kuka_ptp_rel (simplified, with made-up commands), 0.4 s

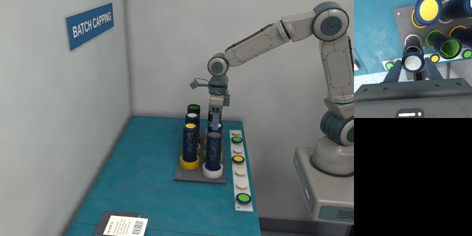R joints -24 16 -29 109 9 58 -6, 501 -4 234, -1 0 -100, -6 -100 0, 53. Torso joints 488. Base. Camera 500 1059 756, 12 -89 -43, -99 -14 0

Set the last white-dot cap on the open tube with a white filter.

PTP_REL {A1 0.44, A2 0.53, A3 0.06, A4 -0.22, A5 0.32, A6 -0.22, A7 -0.53}
GRIP(47.1)
